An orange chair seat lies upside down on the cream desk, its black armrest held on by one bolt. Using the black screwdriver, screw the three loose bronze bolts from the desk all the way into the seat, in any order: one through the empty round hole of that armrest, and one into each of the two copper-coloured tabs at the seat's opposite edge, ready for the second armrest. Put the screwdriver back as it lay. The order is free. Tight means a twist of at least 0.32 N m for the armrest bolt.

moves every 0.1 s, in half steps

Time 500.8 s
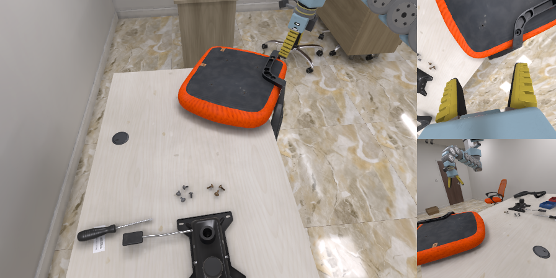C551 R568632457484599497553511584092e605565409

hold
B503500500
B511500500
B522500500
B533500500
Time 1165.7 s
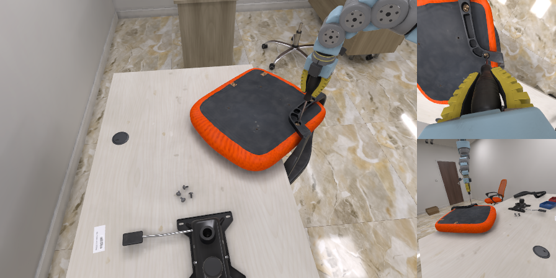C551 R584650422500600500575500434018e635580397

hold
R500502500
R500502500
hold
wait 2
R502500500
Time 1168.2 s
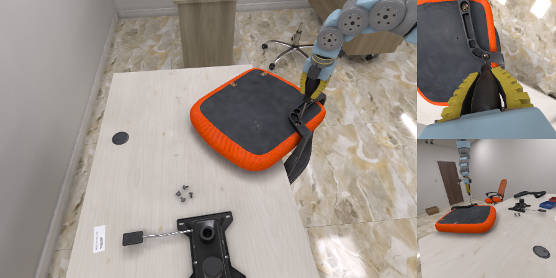C551 R584652422500600500575500434018e635580397

R500504500
R500506500
R500500500500500500500
hold
hold
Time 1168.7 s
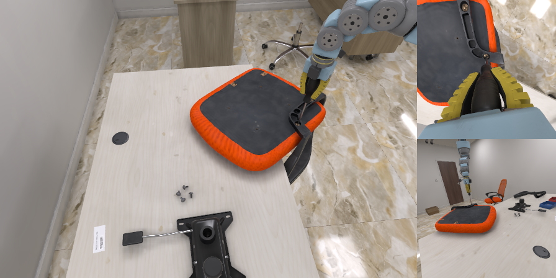C551 R584652422500600500575500434018e635580397

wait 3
R498498500
hold
R496498498
R494498499
hold
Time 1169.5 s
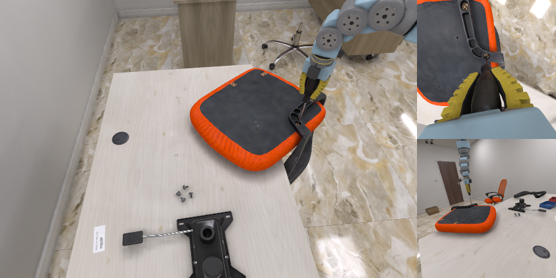C551 R584652422500600500575500434018e634579397

hold
hold
hold
R498500500
hold
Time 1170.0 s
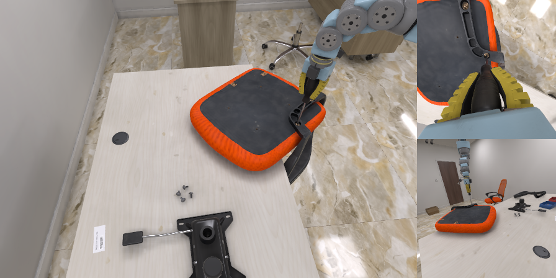C551 R583652422500600500575500434018e634578397

R498502500
hold
hold
hold
R504502500
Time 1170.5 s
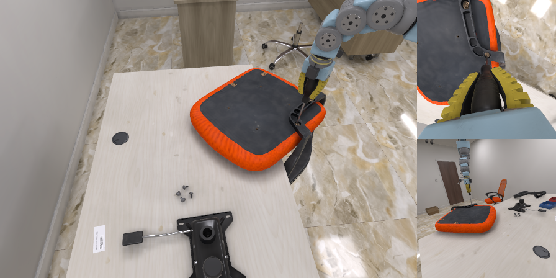C551 R583652422500600500575500434018e634578397

R504500500
R502502500
hold
hold
hold
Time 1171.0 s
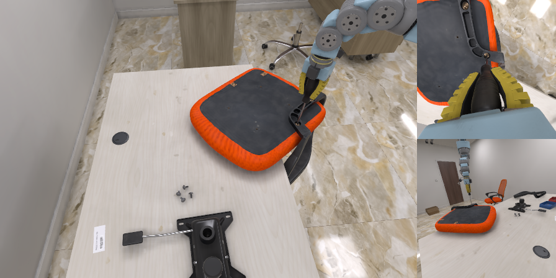C551 R583652422500600500575500434018e634579397

hold
R502500502
hold
hold
R500500502
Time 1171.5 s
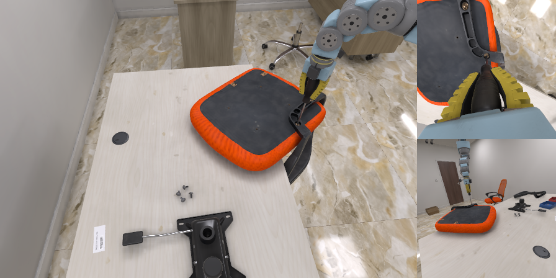C551 R584652422500600500575500434018e634579397

hold
hold
R500500500
hold
R500504500
R500506502502504500500
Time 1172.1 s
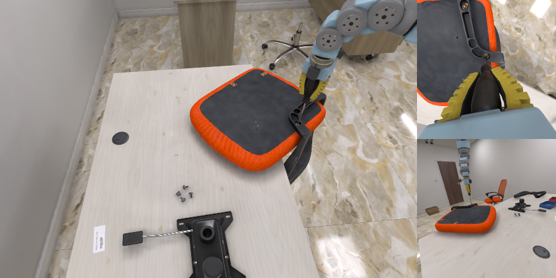C551 R584653422500600500575500434018e634579397

R500504502502524500500
R500504502502544500500
R500504500502554500500
R502504500502556500500
R502504500502556500500
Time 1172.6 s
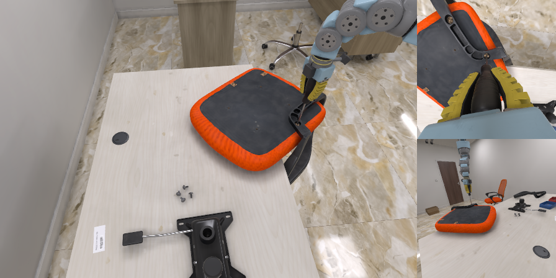C551 R584653422500600499540500408018e634580397

R500504502502554500500
R500504500502542500500
R502502500502526500500
R500502500502520500500
R500504502502520500500
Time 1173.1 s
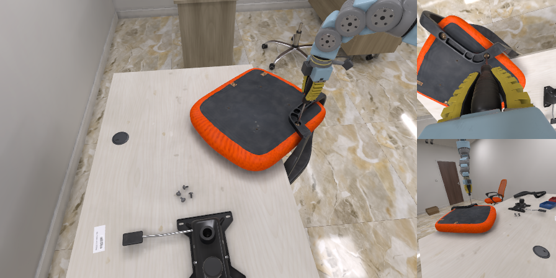C551 R583653422500600500511500401018e633580396

R502504502502520500500
R502504502502522502500
R500504502502534500500
R500504500502548500500
R500504500502554500500
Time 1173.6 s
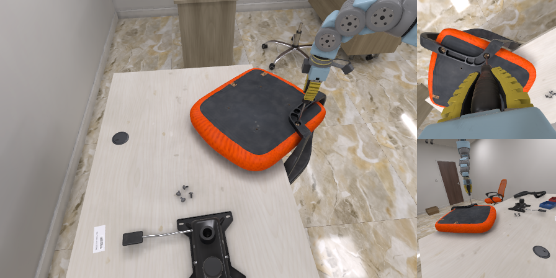C551 R583653422500600499476499403018e633580396

R500504500502556500500
R500504500502558500500
R502504500502554502500
R502504500502540502500
R500504500502526500500
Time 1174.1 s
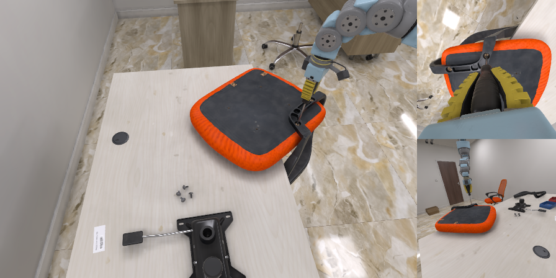C551 R583653422500600499436499423018e633580396

R500504500502520500500
R502504502502520500500
R502504502502520500500
R500504502502522500500
R502504500502534500500
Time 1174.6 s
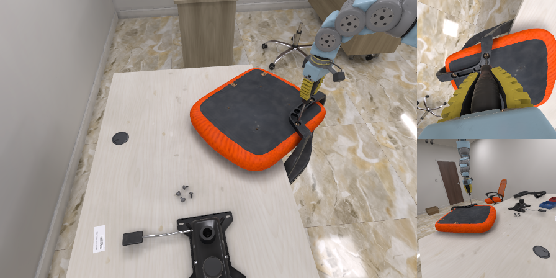C551 R583653422500600499422500438018e633580396

R502504500502548500500
R502504500502554500500
R500504500502556500500
R502504500502556500500
R502504500502556500500
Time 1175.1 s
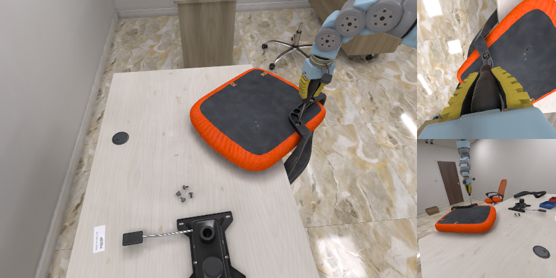C551 R584653422500600499401500485018e633580395

R502504500502556500500
R500504500502556500500
R502504500502558500500
R502504500502556500500
R502504500502556500500
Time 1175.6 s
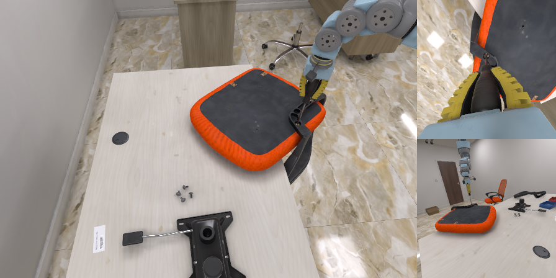C551 R584653422500600499407500538018e633580394

R500504500502554500500
R500504498502540500500
R502504500502526500500
R502504500502520500500
R502504500502520500500
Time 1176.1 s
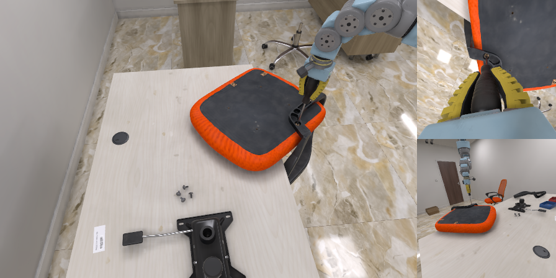C551 R583653422500600500423500564018e632578393

R502504500502520500500
R502504500502518500500
R502504500502518500500
R502504500502518500500
R502504500502518500500
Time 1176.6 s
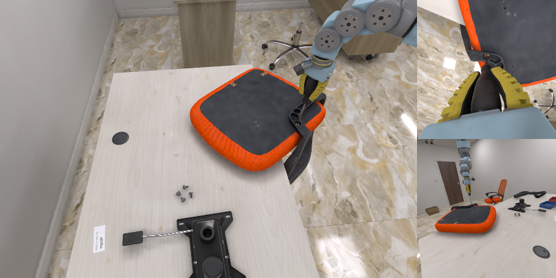C551 R583653422500600500435500576018e631578393

R502504500500520500500
R502504500500520500500
R502504500502520500500
R502504498502534500500e499504494
R502504500502548500500
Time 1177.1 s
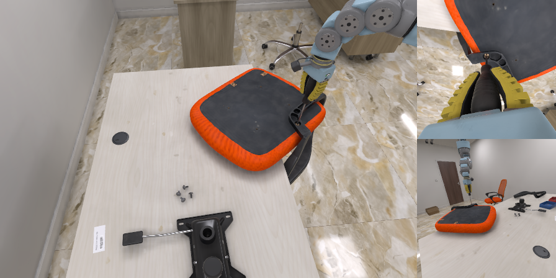C551 R584653422500600500459500591018e631577392

R500504500500554500500
R500504500502552498500
R502504498502532500500
hold
R502504500500502500500
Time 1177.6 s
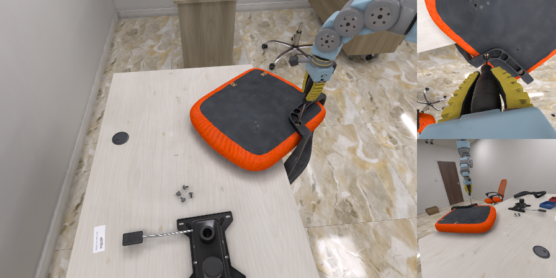C551 R584653422500600500487500599018e630574391

hold
hold
R502498498502486500500
R502494500500474500500e510518503
R500492502500482500500
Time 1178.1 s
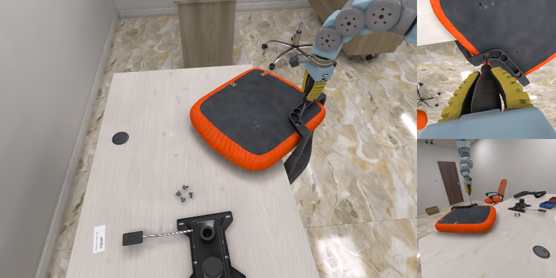C551 R584652422500600500477500597018e630575391

R500496502500486500500
R500498498500452500500
R500498500500410500500
R500500500500392500500
R498500500500390500500
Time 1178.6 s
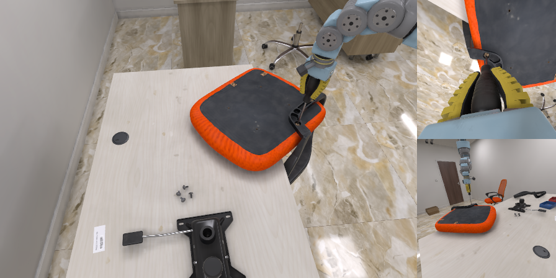C551 R584652422500600501427500568018e632579392

R498500502500390500500
R500500502500390498500
R500500500498392498500
R500500500498394500500
R500498500500394500500
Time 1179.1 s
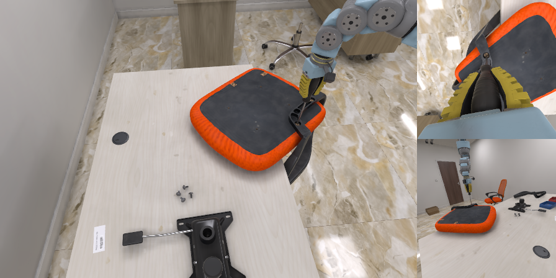C551 R584652422500600500408500461018e633580394

R500500500500394500500
R498500500500396500500
R500500500500396500500
R500500498500394500500
R500500502500394500500
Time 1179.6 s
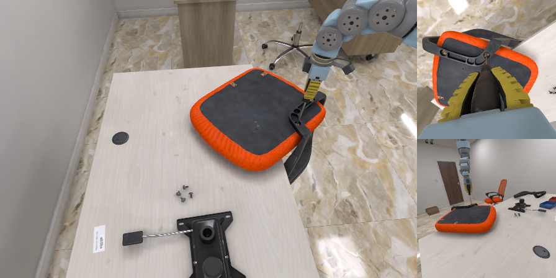C551 R583652422500600500485500401018e633580395

R500500500500394500500
R500498500500396500500
R500500500500394500500
R500500500500392500500
R500500500500390500500
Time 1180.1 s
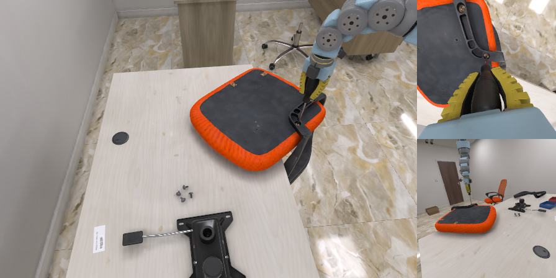C551 R584652422500600500570500429018e634580396

R498498500500390502500
R498498502500388502500
R500500502500388500500
R498498500500416500500
R502500500500460500500
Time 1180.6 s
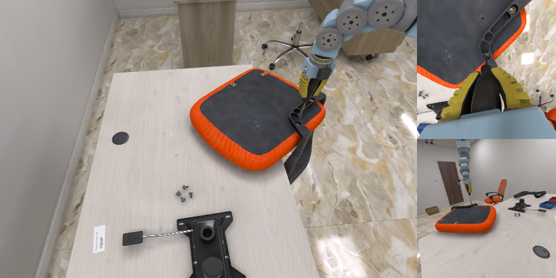C551 R583652422500600500597500522018e634576399

hold
R500500500
hold
hold
hold
hold
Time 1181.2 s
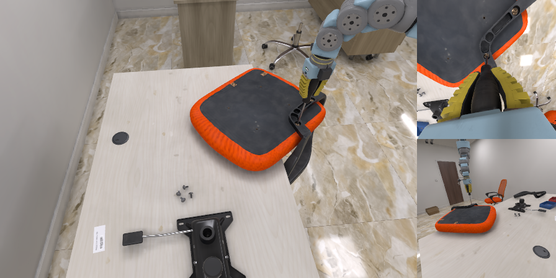C551 R583652422500600500597500524018e634577399

R498502502
hold
R500500500
R500500500
hold
